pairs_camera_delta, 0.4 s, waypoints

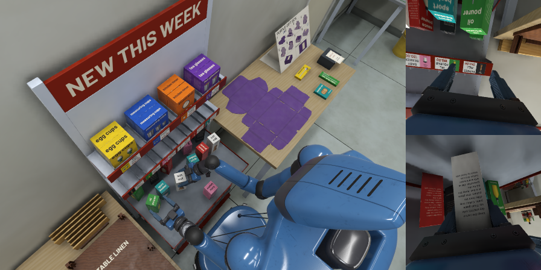R -127 243 1395, -78 47 42, 28 85 -44, 60. L -207 331 1207, -77 -48 42, -63 64 -43, 79. Base. Camera 2160, 7 -48 -87

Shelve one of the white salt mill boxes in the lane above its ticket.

R: position x=+10 y=+6 z=-5 rotation rx=+0.6 ry=-4.6 rz=-8.4 grip=-3 | L: position x=+0 y=+0 z=+0 | base forward=+0 left=+0 turn_left=+0.0
